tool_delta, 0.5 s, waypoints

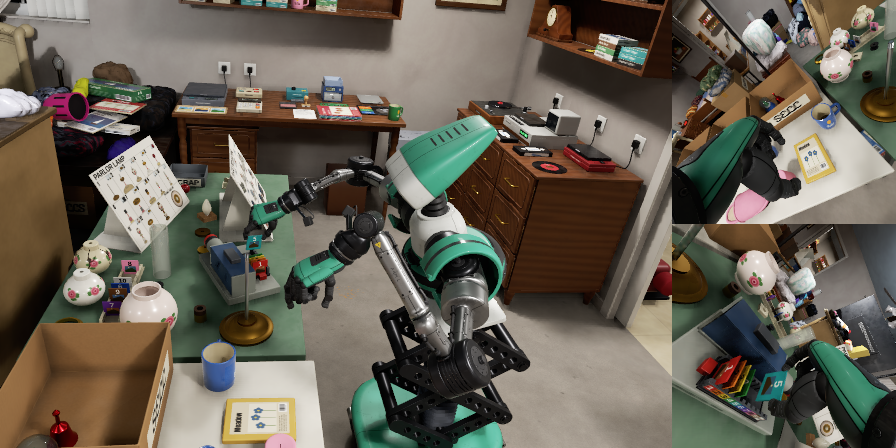R -188 821 1447, -35 91 23, -85 -20 -49, 30, tips 14 15 125, 15 76 125, 7 45 63, -10 43 56, -22 42 51. L -4 657 895, -1 100 0, 99 0 16, 37, tips 15 -11 124, 15 -83 126, 6 -43 74, -10 -40 66, -21 -39 60. Base. Camera 1701, 4 46 89, 100 -8 0

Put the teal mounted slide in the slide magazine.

R512499517500500500484t501513498i501488498m500499500r500499500l500500500 L500500500500500500501t499500500i500500500m500500500r500500499l500500500 B500500500
